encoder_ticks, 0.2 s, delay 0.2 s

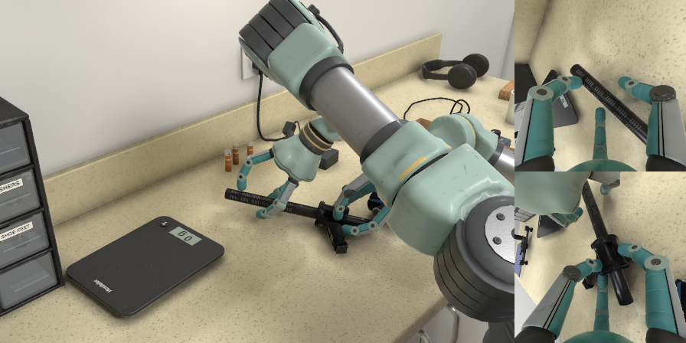R joints 61 -11 -60 73 -131 75 -56, 471 303 945, -4 77 -63, 18 -61 -77, 29, tips 0 -1 145, 38 15 149, -20 17 149. L joints -60 145 29 96 -122 88 -20, 526 450 945, 5 61 -79, 68 -60 -42, 61, tips 0 39 147, 33 -19 147, -33 -19 146. Torso joints 356. Camera -389 438 1514, 87 1 -49, 2 -100 0
2737,1923,1364,2876,562,2904,1413,29,0,-1,145,38,15,149,-20,17,149,1360,3698,2380,3138,665,3052,1820,61,0,39,147,33,-19,147,-33,-19,146,356

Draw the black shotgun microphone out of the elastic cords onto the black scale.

2734,1924,1364,2875,562,2903,1413,14,0,11,137,16,9,144,-14,13,147,1358,3700,2380,3136,666,3051,1820,58,0,34,147,31,-19,147,-29,-17,146,355
